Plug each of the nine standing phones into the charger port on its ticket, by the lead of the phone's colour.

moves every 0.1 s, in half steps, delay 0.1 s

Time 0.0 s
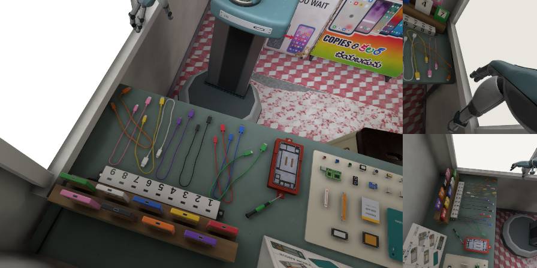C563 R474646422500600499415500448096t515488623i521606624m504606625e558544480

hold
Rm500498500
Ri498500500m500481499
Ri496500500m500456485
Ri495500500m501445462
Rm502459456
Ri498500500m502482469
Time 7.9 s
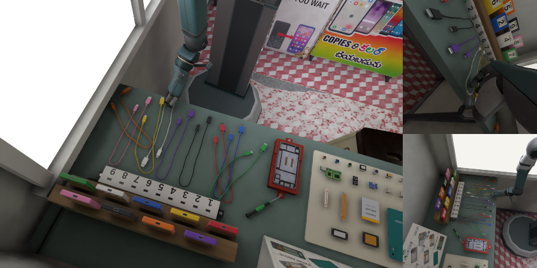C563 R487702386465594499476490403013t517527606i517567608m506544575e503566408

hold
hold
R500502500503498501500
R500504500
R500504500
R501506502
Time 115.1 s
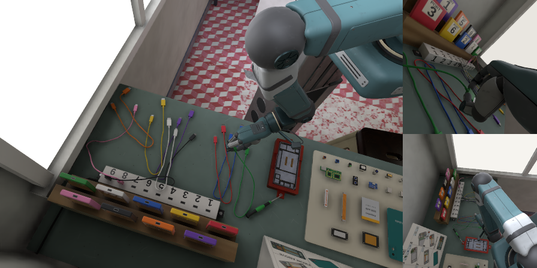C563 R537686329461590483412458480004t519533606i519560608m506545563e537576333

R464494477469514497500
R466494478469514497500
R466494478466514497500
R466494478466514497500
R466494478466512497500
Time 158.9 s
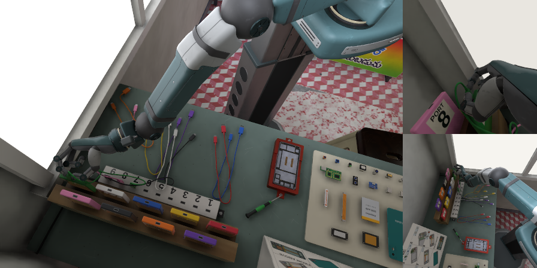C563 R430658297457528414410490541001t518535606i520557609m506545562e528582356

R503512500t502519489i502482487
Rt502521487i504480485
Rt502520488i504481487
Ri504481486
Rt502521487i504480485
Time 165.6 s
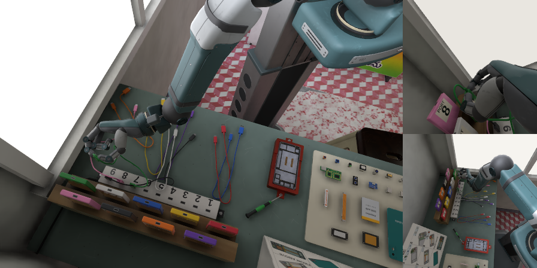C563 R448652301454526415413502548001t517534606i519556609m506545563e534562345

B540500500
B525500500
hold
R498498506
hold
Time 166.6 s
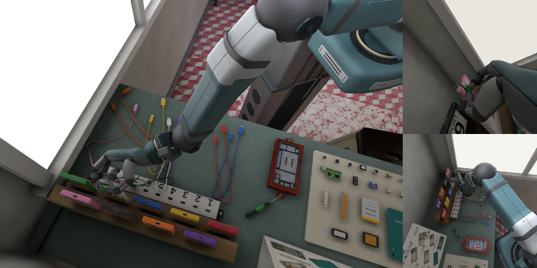C563 R453652288453526415413502549001t517534606i519556609m506545563e538561334

R471502512496504507500
R456504517497506510500
R449504522495506512500
R448506524494506513500
R447506525495506515500
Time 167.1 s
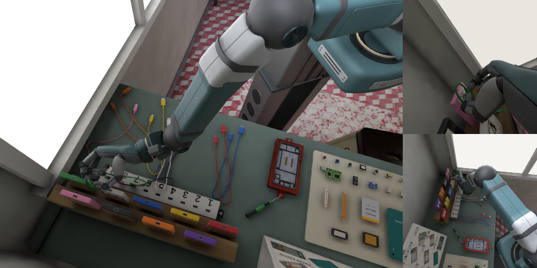C563 R441653293448518417415496553001t517534606i519556609m506545563e535571337

R447506525495506515500
R449506525497506513500t501510495i501490494
R462512520497504510500t502512494i502488493
R475514513498502506500t502513493i503487492
R488510508t502515492i503486490
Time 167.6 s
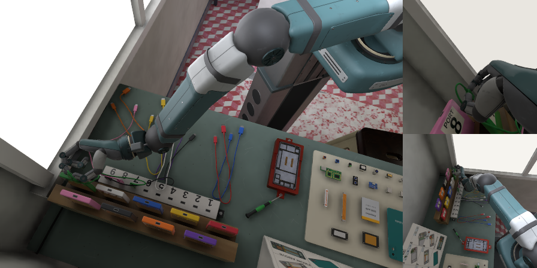C563 R430655297443510418418489556001t517534607i518556609m506545563e534586341

Rt501511495i502489493
R500502503500500500500t501508496i502491495
R502500501
R502500501501500498500
R502498501508500491500
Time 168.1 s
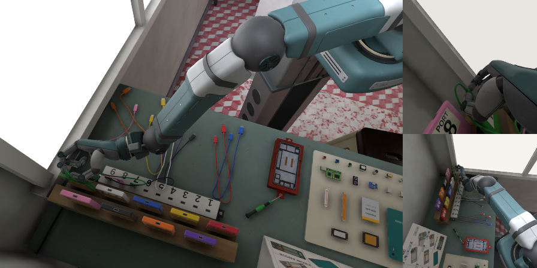C563 R430656298442510419418489557001t517534606i519556609m506545563e534586341

R503498503513500485500
R502496501512500489500t501509496i501491494
Ri501491495
hold
hold
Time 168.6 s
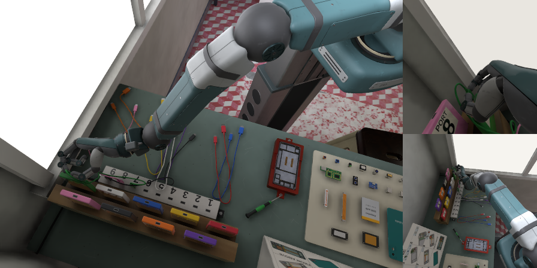C563 R430656298444520420417491556001t517534607i518556609m506545563e533580341

R520490507
R541482517498500499500
R561484518500500497500i502490494
R576490513501498496500t502511495i503489493
R584494509502498494500t502513494i503488492
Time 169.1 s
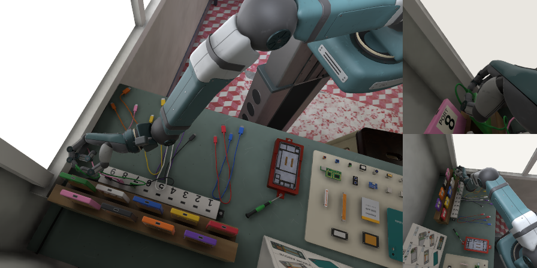C563 R442653302444521420417492556001t517534607i520556609m506545563e534569341

R583496508501498496500t502514493i501486491
R569498506501498496500t502515491i499486490
R548498502t503517490i504483489
R527500497
R510498495500498500500t502513493i503487491
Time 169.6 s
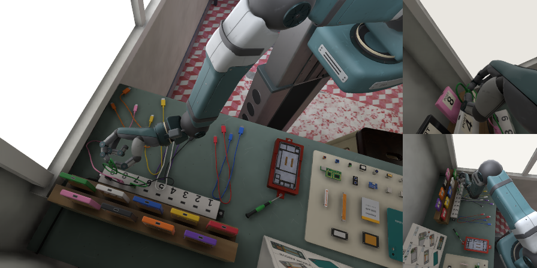C563 R457652304446523419416494554001t517534607i518556609m506545563e536561340

R503500497t501509495i502491494m500501499
Rt501509496
Ri502491495
Rm500500501
hold
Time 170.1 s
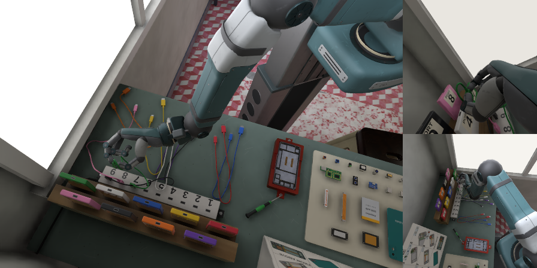C563 R457652303446524419416494554002t517534607i519556609m506546562e536561340

hold
hold
B493500500
B479500500
B463500500
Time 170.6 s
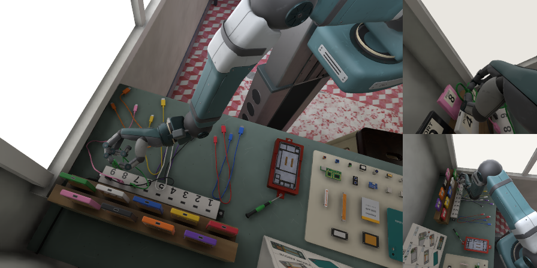C563 R456652306446524419416494554002t517534607i519556609m506546563e534561343

B452500500
B448500500
B450500500
B459500500
B474500500
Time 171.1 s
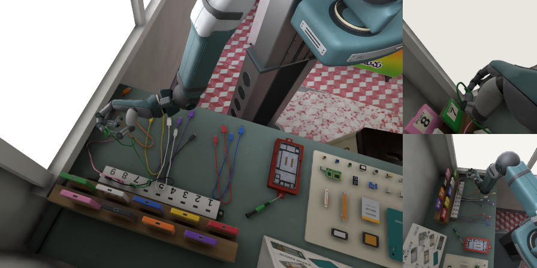C563 R448652329446524419416494554002t517534607i519556609m506546563e525561367

hold
hold
hold
hold
hold
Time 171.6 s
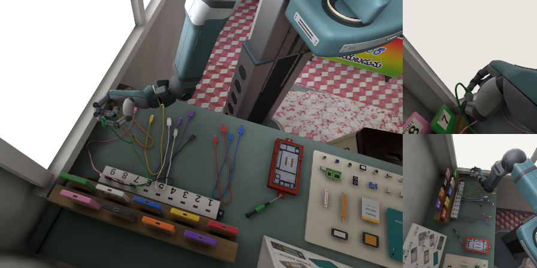C563 R446652332446524419416494554002t517534607i519556609m506546563e525561369

R500500500500500500500
R501500498
hold
hold
hold
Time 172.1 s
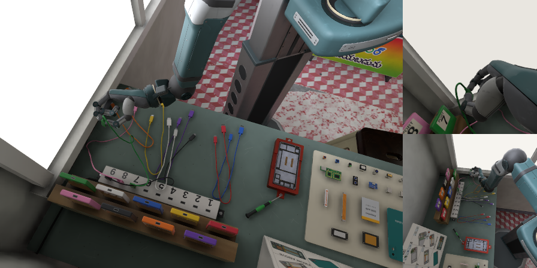C563 R446652333446524419416494554002t517534607i519556609m506546563e525561369

R487500463500494497500
R473502424500490497500
R467502406500488497500t501510495i501490494
R471502414500490494500t502511494i502489493
R483500446500494497500t502513493i503487492
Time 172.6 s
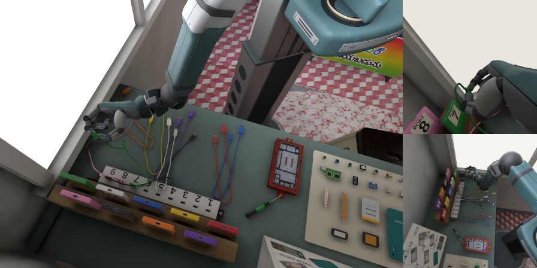C563 R441653317453524415412496548002t517534607i518556609m506546563e526565363

Rt502514492i502486491
Rt502513493i501487492
Rt501509496i501491495m500500499
hold
hold
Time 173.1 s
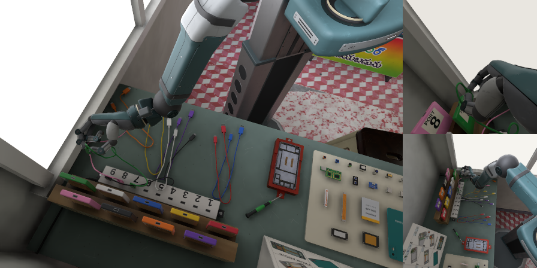C563 R440653313454525414411497546002t517534607i518556609m506546562e527566362

Rm500499500
hold
hold
hold
hold
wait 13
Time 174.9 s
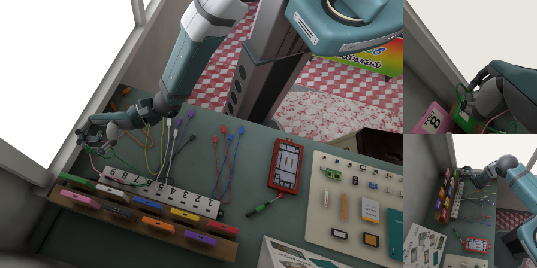C563 R440653313454525414411497546001t517534607i518556609m506545562e527566362

hold
hold
hold
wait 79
R492500488503498497500
R482500474505496497500
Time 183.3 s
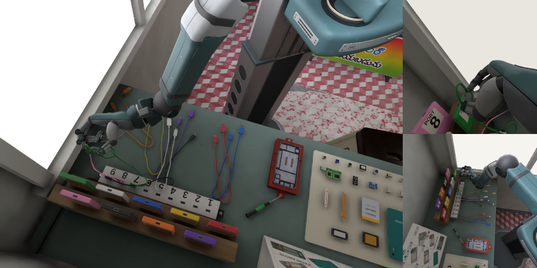C563 R439653312455526414411498546001t517534607i518556609m506545562e527566362

R474502462508494497500
R471504457512494495500
R471502454512494495500i502490494
R471504457511494496500t502511494i503489493
R479510469508496497500t502513493i503487492
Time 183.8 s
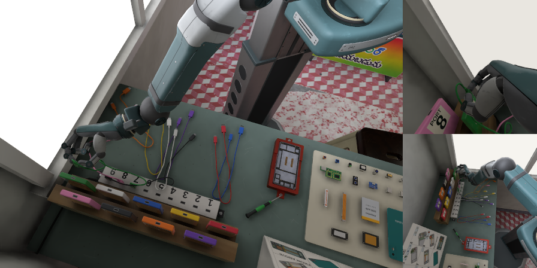C563 R432654300461535415409497541001t517534607i520556609m506545562e527570358

R487514484505498497500t502514493i501486491
R495510493t502513493i499488492
R498502499t502509495i501491494
Rt502509496
hold
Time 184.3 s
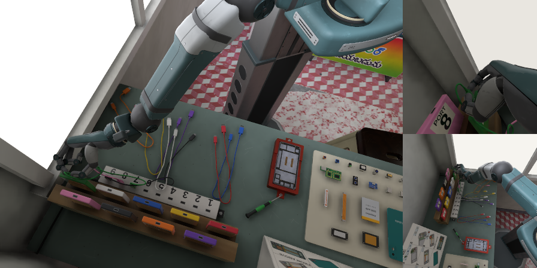C563 R430656298462538416408497540001t517534607i518556609m506545562e528573358

hold
R500500500490502499500
R500502500483504498500
R500502500487504500500
hold
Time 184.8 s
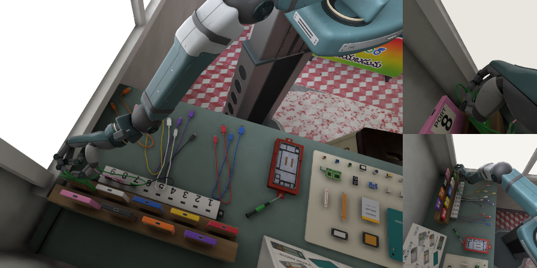C563 R430656298461531414409501542001t517534607i519556609m506545562e527575358

hold
R502500501500500500500
hold
R500502500
R500506500
hold
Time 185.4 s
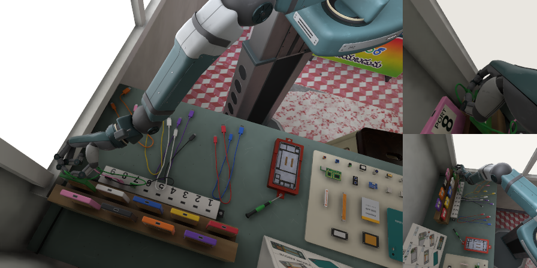C563 R430657298461531413409501542001t517534607i519556609m506545562e527576358

R500506500
hold
R503504500
R501504498
R501506498
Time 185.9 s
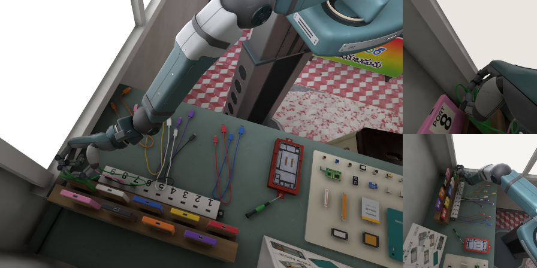C563 R430658298461531413409501542001t517534607i519556609m506545562e527577358

R500504500t501510495
Rt502511494i502489493
Rt502513493i502488492
Rt501514492i501486491
Rt501510495i499490494
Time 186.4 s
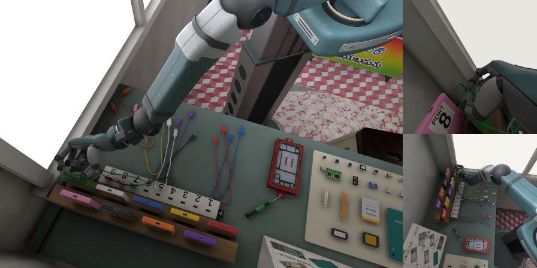C563 R430658298461531413409501542001t517534607i520556609m506545562e527577358

Rt501511495
Rt502514492i502486491
R500502497t503519489i504482488m500500501
R498502496t503521487i505481486
R498502496t503522487i505480485
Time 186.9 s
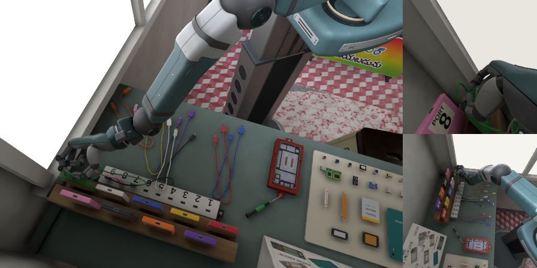C563 R430658298461531413409501542001t517534607i518556609m506545563e527577358

hold
R500504497
R500506497
R500508497
R500510497
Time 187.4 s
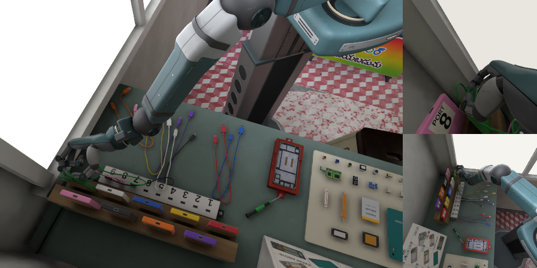C563 R430658298461531413409501542001t517534607i518556609m506545563e527578358

R500512497
R500514497
R503514497
R503516497
hold
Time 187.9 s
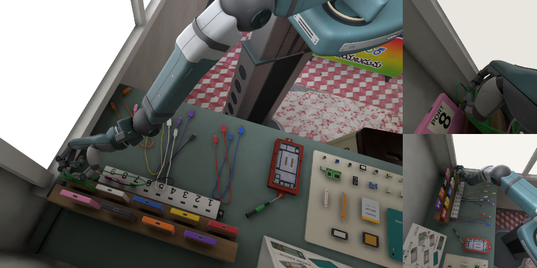C563 R430659298461530413409501542001t518534607i518556609m506545563e527579358

hold
hold
hold
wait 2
R501504498
R501500498t501516490i503485489m500500502
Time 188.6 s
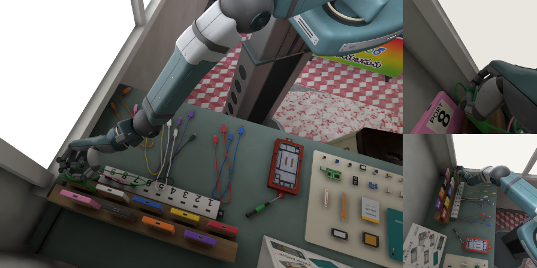C563 R430660297461531413409501541001t518534607i518557609m506545563e528579357

R501500498500500500500t500505497i501497495m500499507
Rt499497501i499505498m500499507
R500500500t500496502i499507499m500500506
Rt500495502i499506500m500500506
Rt500496499m500499503
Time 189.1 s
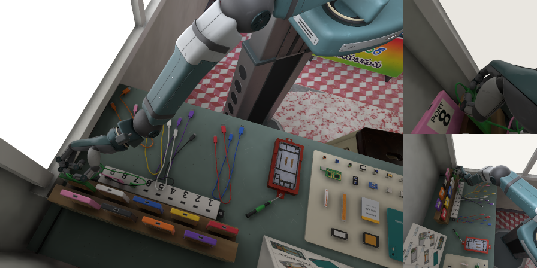C563 R430660297461531413409501541007t518532608i518563608m506544572e528579357

Ri500501500m500500502
Rt500500499i500499500m500500501
hold
hold
R506496518500502500500
R514492541501504498500
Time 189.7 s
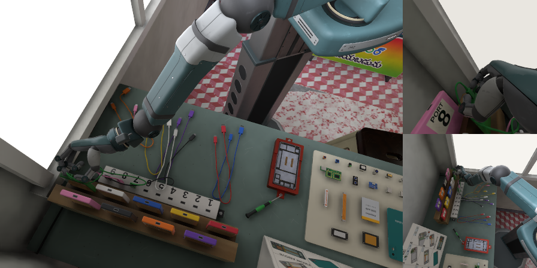C563 R431660298460531413409501542008t518530606i518563608m506543574e527578358

R522490566508506497500
R526494580517506493500
R531498587520506489500
R531500587525504487500
R527502576523504486500
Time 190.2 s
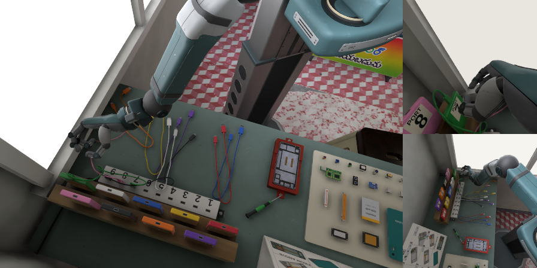C563 R437659317459543420411501546008t518530606i518563608m506543574e526561365

R520502557518502489500
R512502532511500494500
R505502512
R500500503501500498500
hold
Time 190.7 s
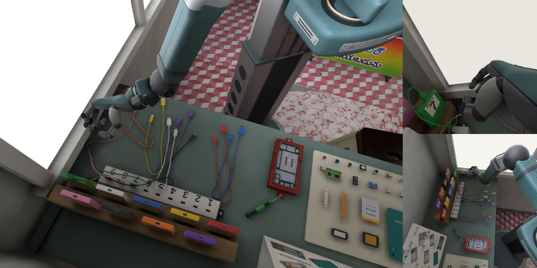C563 R441660328461555426412502548008t518530606i518563608m506543574e526555369

hold
R500494500e500494500
R500478500e500480500
R500462500e500464500
R500452500e500454500
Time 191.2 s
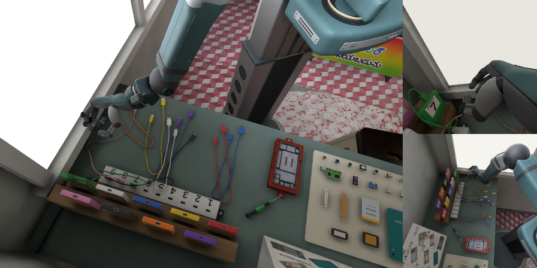C563 R441655328461555426412502548008t518530606i518563608m506543574e526551369

R500452500e500452500
R500458500e500458500
R500472500e498470499
R500488500
hold
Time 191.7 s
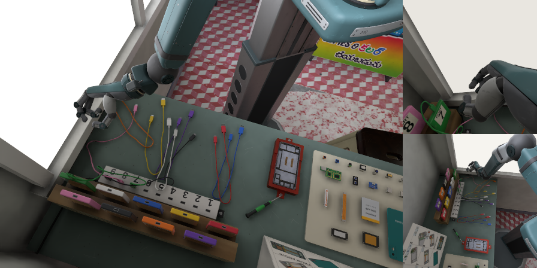C563 R441646328461555426412502548008t518530606i518563608m506543574e526542369

hold
hold
hold
R513512516508498499500t499497500i499503500
R527526533518494500500
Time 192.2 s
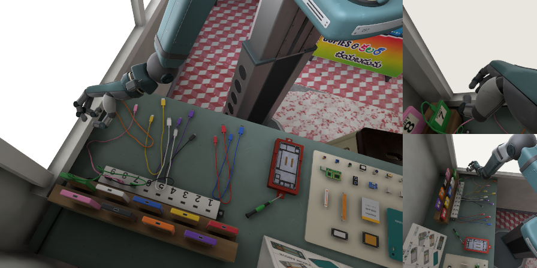C563 R441646328461555426412502548008t518530606i518563608m506543574e526542369

R536536547527492499500i500503500
R541542554531490501500
R544546559533488499500
R544548559534488497500
R545548558532488496500
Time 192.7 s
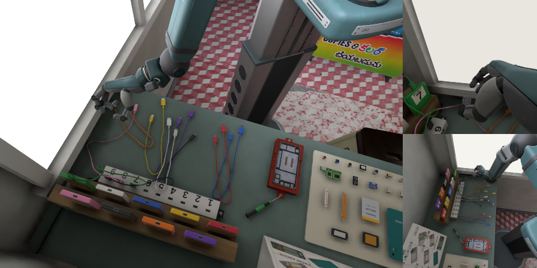C563 R453659344468575443408489537012t517528606i518567608m506543574e524542374

R546550560532488496500
R546550560534486495500
R546550560534486495500
R546550560532486493500
R544550562531486495500
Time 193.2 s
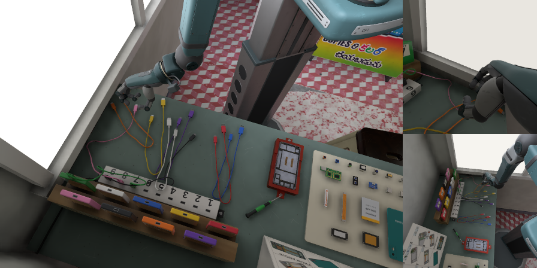C563 R465674361477591465404484521012t517528606i518567608m506543574e522545380

R544550562532484493500
R547552565531484492500
R549552563529484491500
R547552562529484491500
R538544551523488491500
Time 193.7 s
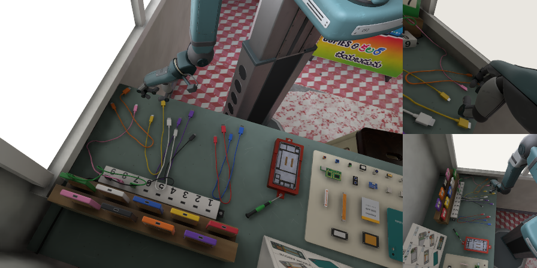C563 R477686377486598487401487505012t517528606i518567608m506543574e520552388

R526532538515492495500
R513514522508496497500
R505504507
hold
hold
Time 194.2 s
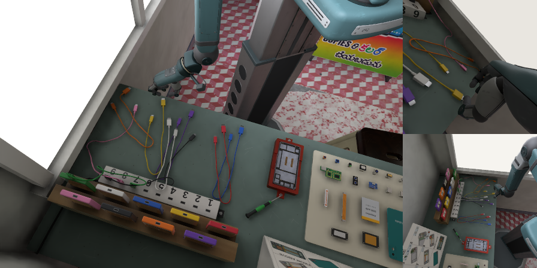C563 R482692384491599496400491498012t517528606i518567608m506543574e519554391

R495514490502496501500
R492530482504492501500
R493538481503492500500
R496536486503494500500
R498528493
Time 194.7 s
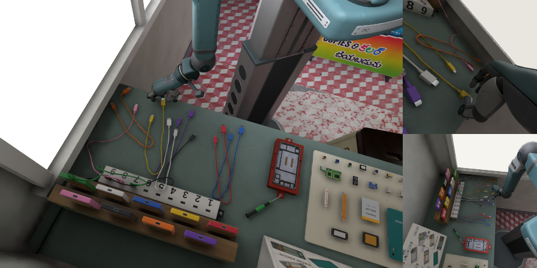C563 R481699381491600498401491492012t517528606i518567608m506543574e519562388

R498518499
R500512500
R498506499
R500504500
hold
Rt501504501i500495500
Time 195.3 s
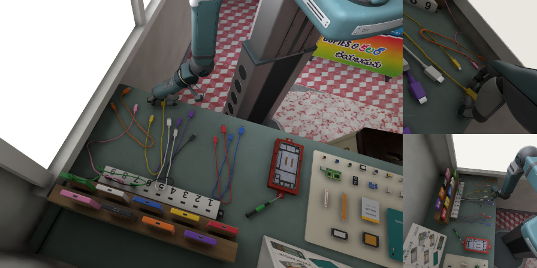C563 R480702380491600498401490492012t517528606i518567608m506543574e518565388

hold
Ri500495500
Rt500502500i501495500
Ri501495500
Rt500502500i500497500
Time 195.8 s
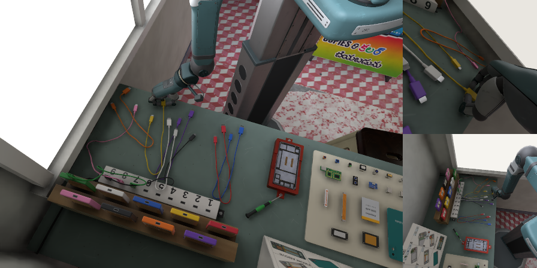C563 R480702380491600498401490492005t517532606i518559608m506543574e518565388

Rt500499500i500499499m500500499
Rm500500497
Rt500501500i500497499
Rm500500497
Rm500500497
hold
Rm500500498
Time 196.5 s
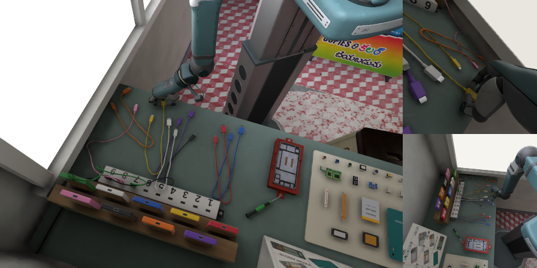C563 R480702380491600498401490492004t518532606i518559608m507544569e518565388

R500502500502498501500
R501504498509490502500
R500506497517480502500
R498506499521476503500
R500504500522474505500
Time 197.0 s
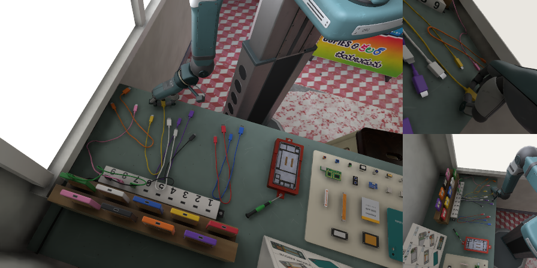C563 R480702380488599508403490477004t518533606i518559608m507544568e519565387

R500504500522474505500
R501504498522474505500
R501506498522476508500
R503506500521476510500
R502506501522476511500
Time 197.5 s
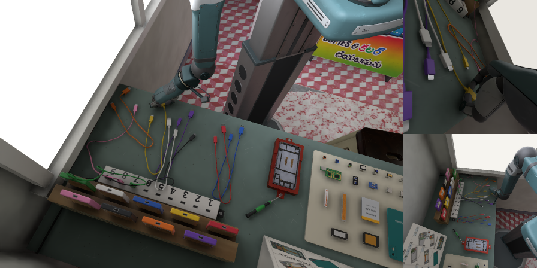C563 R480702381477595523412490454004t518533605i518560608m507544568e519565386

R502506501522476511500
R503506500522476511500
R501506498522476514500
R501506498521478515500
R503506500519480514500
